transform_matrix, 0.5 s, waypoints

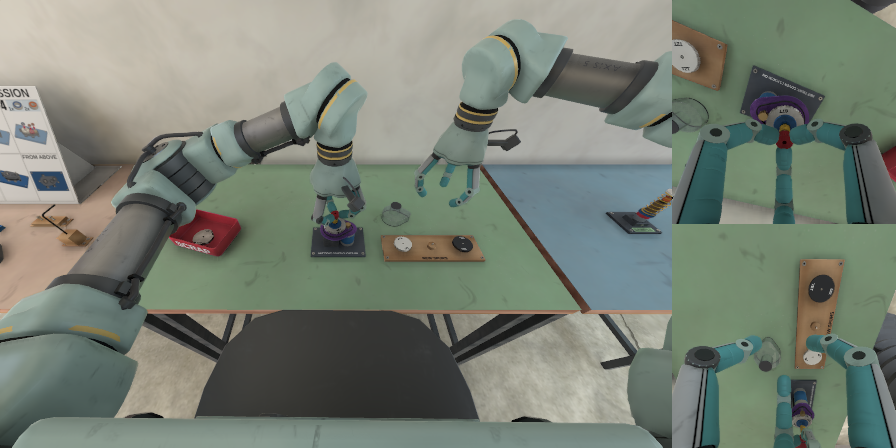R 493 -231 130, 0 0 -100, -87 49 0, 58, tips 0 -37 146, 32 18 147, -32 19 147. L 448 4 93, 0 0 -100, -80 60 0, 13, tips 0 16 131, 13 -7 131, -12 -7 132. Base. Head 0 48. Camera 105 -1 454, 66 1 -75, 1 -100 0
right matrix: -0.494 -0.870 -0.002 0.493 -0.870 0.494 0.001 -0.231 0.000 0.002 -1.000 0.130; gripper: 0.058; thumb: 0.000 -0.037 0.146; index: 0.032 0.018 0.147; middle: -0.032 0.019 0.147
left matrix: -0.603 -0.798 0.004 0.448 -0.798 0.603 -0.002 0.004 -0.001 -0.004 -1.000 0.093; gripper: 0.013; thumb: 0.000 0.016 0.131; index: 0.013 -0.007 0.131; middle: -0.012 -0.007 0.132
base: 0.000 0.000 0.000
head: 0.008 0.840

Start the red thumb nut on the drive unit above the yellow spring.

right matrix: -0.494 -0.870 -0.002 0.493 -0.870 0.494 0.001 -0.231 0.000 0.003 -1.000 0.130; thumb: 0.000 -0.036 0.146; middle: -0.031 0.018 0.147
left matrix: -0.689 -0.724 0.003 0.447 -0.724 0.689 -0.001 0.004 -0.001 -0.003 -1.000 0.090; gripper: 0.000; thumb: 0.000 0.011 0.128; index: 0.005 -0.004 0.127; middle: -0.004 -0.003 0.127
